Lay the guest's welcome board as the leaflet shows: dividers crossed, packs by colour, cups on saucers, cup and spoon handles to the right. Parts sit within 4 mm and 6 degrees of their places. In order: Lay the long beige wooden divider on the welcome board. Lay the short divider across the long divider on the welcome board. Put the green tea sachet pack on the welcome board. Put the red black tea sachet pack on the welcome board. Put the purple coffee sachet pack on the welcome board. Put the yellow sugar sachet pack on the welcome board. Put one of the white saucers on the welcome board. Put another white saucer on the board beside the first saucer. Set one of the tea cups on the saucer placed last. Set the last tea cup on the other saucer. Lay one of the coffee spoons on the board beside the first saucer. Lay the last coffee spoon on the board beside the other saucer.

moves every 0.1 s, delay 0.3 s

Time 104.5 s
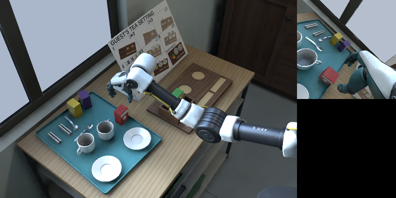C547 R466737474500600500412500547061t515509625i524585625m507585626r490540566l478539559e549717422

B501503498
hold
hold
hold
hold
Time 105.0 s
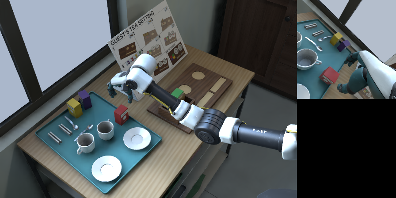C547 R466737473500600500412500548061t515509625i524585625m507585626r490540566l478539559e549717420

hold
hold
hold
hold
hold
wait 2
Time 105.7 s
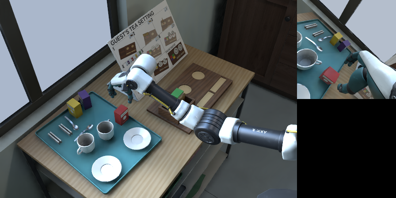C547 R466737473500600500412500548061t515509625i524585625m507585626r490540566l478539559e549717420

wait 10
R500493492500504500500t500504500i500495500m500495500
R498490486500507500500
R497495482500508500500i500495500m500495500
R497504484500507500500t500504500i500496500m500496500
R499506489500505500500
hold
Rt501507499i499496500m500496499r500500498l501501498
Rt500501500i499500500m500500499r500500501l501500501
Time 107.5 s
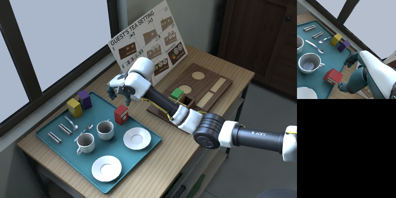C547 R465736468500600500417500556052t515513625i524580626m507580626r490540566l478539559e547719416

Ri500501500r500500501
R501504499m500502500
R501516500
R501526500
R501527500
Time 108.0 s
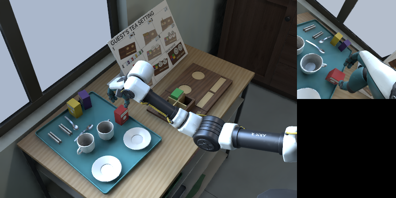C547 R465737467500600500419500558046t515516625i523578626m507578625r490540566l479539560e547720415

R501518499
R501509498
hold
hold
hold
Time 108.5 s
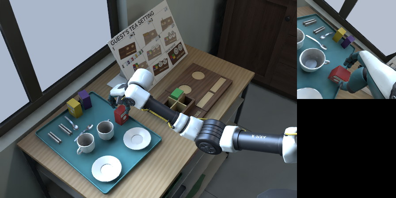C547 R465747468500600500418500558047t515516625i524578626m507578625r490540566l479539560e549725415

Rt500506500i500495500m500495500
hold
Ri500495500
Rt500505500i500494500m500496501
Rt500505500i500495500m500496501
Rt500505500i500494500m500495500
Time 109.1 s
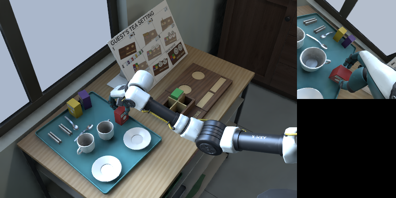C547 R464748467500600500418500558038t515520625i524574626m507574625r490540566l479539560e550725415

Rt500500499i500499500m500494500
Rt500505499i500497499m500498499r500500499l500500499
Rt501510498i499496499m499497499r500500497l500500498
Rt501512498l501500497
R501496499i499496499m500496498r500500497
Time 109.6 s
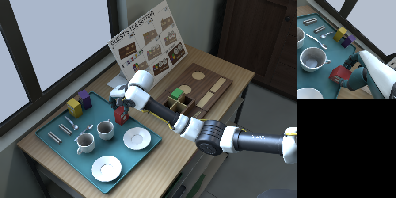C547 R464748467500600500418500558032t515522625i524570626m507570626r490540566l479539560e550725415

R502486501i500495499r500500497l501500497
R505474505r500500497
R516465519r500500497l500500498
R530464534i499495499r500500497l500500498
R546469543
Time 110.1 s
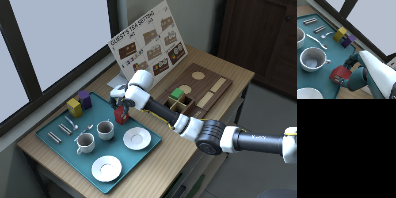C547 R465747467500600500418500558031t515524625i524570626m507570625r490540563l480539557e549725415

R557473541500501500500r500501497l500501498
R565478525
R569478508500501500500
R567480489r499501499l500501499
R562481477
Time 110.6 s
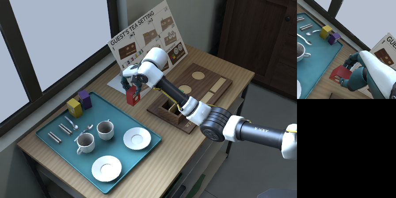C547 R479733483500600500419500558030t515524625i524569626m507570625r491540559l479539553e556722428

R549489472
R535499475r500501499l500501499
R519504483
R508503492
hold
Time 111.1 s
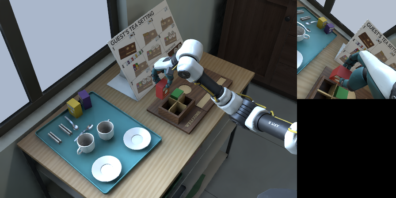C547 R511725480499600501419499559030t515524625i524569626m507570625r490541557l478541552e592728448

hold
hold
R501507499499501501500
R501516499498501501500
R501524499498500501500
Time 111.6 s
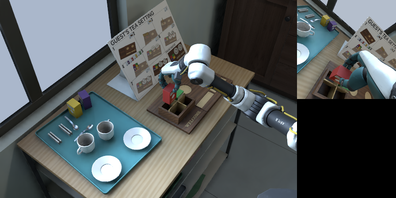C547 R514726477500600500419500559030t515524625i524569626m507570625r490542556l478542551e596727450

R500525499
R500527498
R500526498
R501522499
R501516499
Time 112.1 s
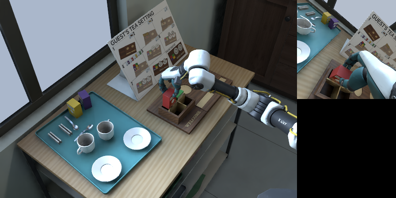C547 R514734477499600498419501559030t515524625i524569626m507570625r490542556l478542551e602728451

R501508499
hold
R500499499
hold
hold
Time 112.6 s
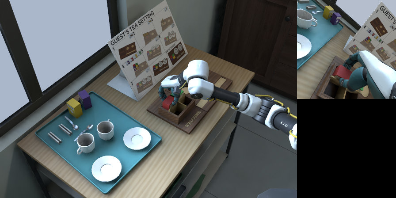C547 R514745477499600498419500559030t515524625i524569626m507570625r490542556l478542551e606732450

R501497499t500505499i500497499m500498499
Rt500499500i500499500m500499500
R501496499t500498500i500502500m500502500
R500494499t500496500i500505500m500504500
R499485500501499500500t500490500i500511500m500511500r500499502l500499501
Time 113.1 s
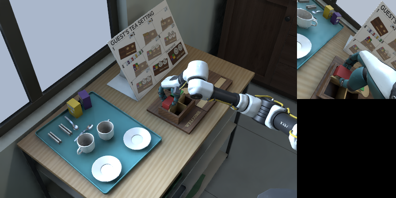C547 R514745477499600498419500559032t515523625i524570625m507570625r490542556l478542551e606732450

R496476502501496500500t500486500i500514500m500514500r500497503l501497503
R481472512501487500500t500489500r500499506l501498505
R464475522501480500500t500495500i500505500m499505500r500499504
R448484524500483500500r500499503l500500502
R440491517501495500500r500500502l500500502
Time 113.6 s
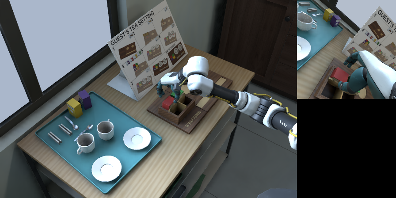C547 R512738479499600499416500554059t515510625i524584626m507584625r490540560l479539554e600730449

R437495505501513500500r500500502
R440496495502529499500r500500502
R449498487502538499500r500500502l500500502
R459499484503539499500r500500502
R472504487503531500500
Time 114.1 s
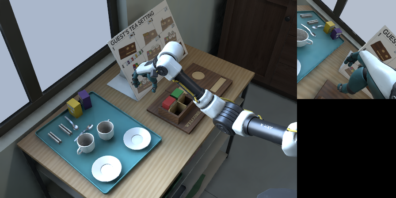C547 R487734486499600497414501551061t515509625i524585626m506585625r490540564l479539557e568726436

R484508491502521500500
R494508495501511500500
R498503497l501500501
R501499499501501500500
hold
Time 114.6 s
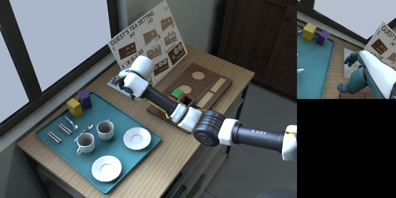C547 R471736480500600499448501585061t515509625i524585626m506585625r490540566l478539559e547717418

hold
B502499501
B508496503
R500499499 B517491506
B526487510
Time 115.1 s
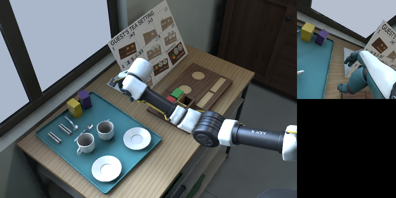C547 R471737480500600500450500586061t515509625i524585626m506585625r490540566l479539560e547717417

B532483513
B538481515
B541479516
B542479516
B540480516
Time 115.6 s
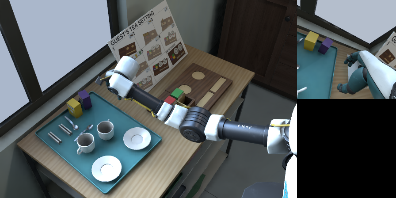C547 R453737483500600500446500584061t515509625i524585626m506585625r490540566l479539560e531716423

B537481515
B532484513
B524488509
B515492506
hold
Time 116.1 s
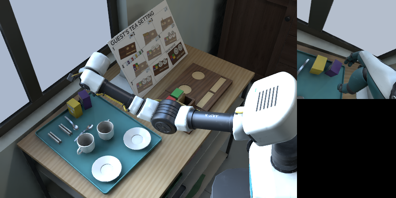C547 R427737487500600500442500581061t515509625i524585626m506585625r490540566l479539560e508717432

hold
hold
hold
hold
hold
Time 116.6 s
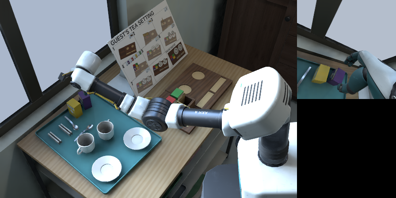C547 R423736487500600500441500581061t515509625i524585626m506585625r490540566l479539560e504717433

hold
hold
hold
hold
R503510501
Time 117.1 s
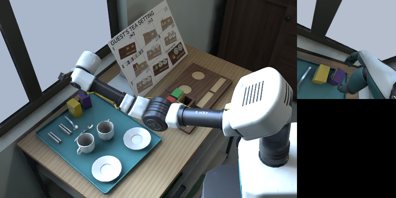C547 R422737488500600500441500581061t515509625i524585626m506585625r490540566l479539560e504717433

R504522504
R504529504
R502524501
R501514499
hold
